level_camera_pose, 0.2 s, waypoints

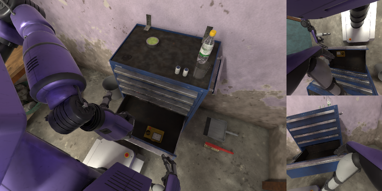R 18 1054 46, -50 68 54, 70 -5 71, 168, tips 26 -19 216, 41 183 218, 11 183 219, -17 70 116, -37 68 104. L -165 647 291, 8 61 79, -36 -72 60, 168, tips 27 18 216, 41 -183 218, 11 -183 220, -17 -70 116, -37 -68 104. Camera 1667, -5 86 51, 100 6 0
R505763262450568554570495571168t500500500i500500500m500500500r500500500l500500500 L459662323508561579464428560168t500500500i500500500m500500500r500500500l500500500

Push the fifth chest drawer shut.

R501766253452561563579498562168t500501500r500501499 Lt500500501l500499500
